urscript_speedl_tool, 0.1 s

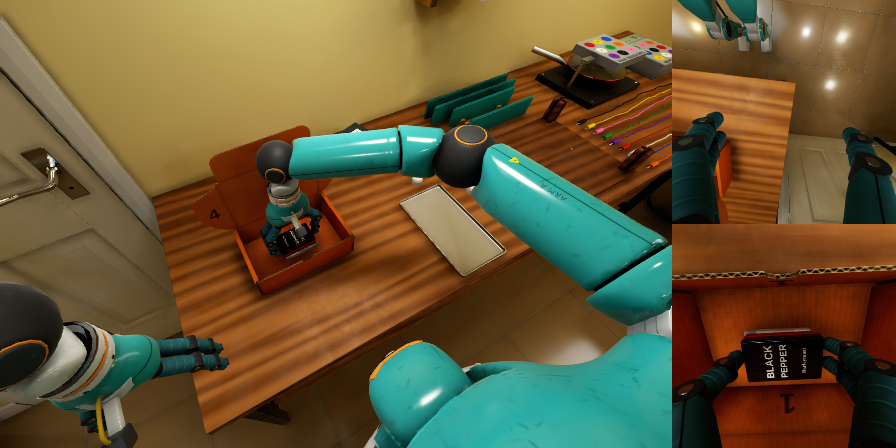R -104 585 376, 0 100 -1, -87 -1 -50, 85, tips 0 -53 146, 12 50 147, -12 50 147. L -231 437 52, 1 100 -1, -85 0 -52, 126, tips 0 75 146, 12 -74 147, -12 -74 147. Base. Camera 631, -1 82 58, 100 1 0

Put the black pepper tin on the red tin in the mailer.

speedl(in_tool([0.000, 0.001, -0.045, 0.00, 0.00, 0.00]), a=5) # right
rq_move(58) # right
set_thumb([0.000, -0.015, 0.000]) # right
set_index([0.000, 0.024, -0.001]) # right
set_middle([0.000, 0.024, -0.001]) # right
speedl(in_tool([0.000, 0.000, 0.000, 0.00, 0.00, 0.00]), a=5) # left
rq_move(0) # left
set_thumb([0.000, 0.000, 0.000]) # left
set_index([0.000, 0.000, 0.000]) # left
set_middle([0.000, 0.000, 0.000]) # left
set_base([0.000, 0.000, 0.00])
